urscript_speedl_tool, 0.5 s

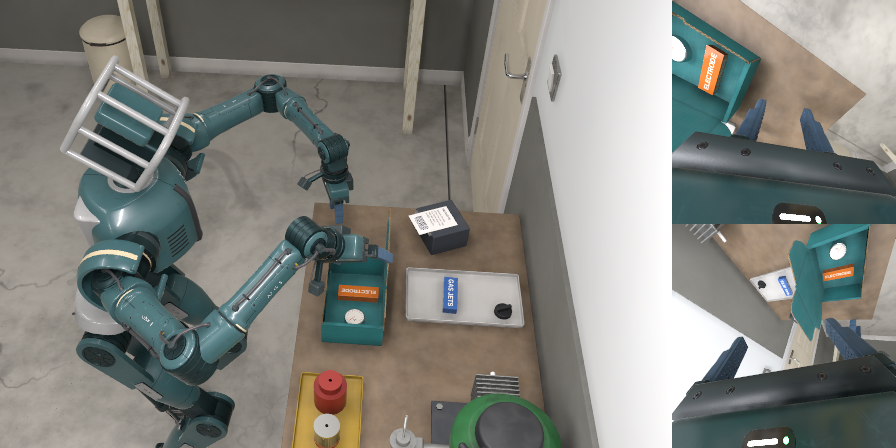R 62 1156 1000, 52 75 41, -85 41 32, 110. L 11 1396 1370, 4 100 -5, -24 6 97, 49. Base. Camera 1547, 1 73 69, 100 -1 0

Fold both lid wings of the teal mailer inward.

speedl(in_tool([0.050, -0.006, 0.133, -0.46, 0.24, -0.06]), a=5) # right
rq_move(140) # right
speedl(in_tool([-0.051, -0.002, -0.023, 0.20, 0.04, 0.50]), a=5) # left
rq_move(162) # left
set_base([0.000, 0.000, 0.000])
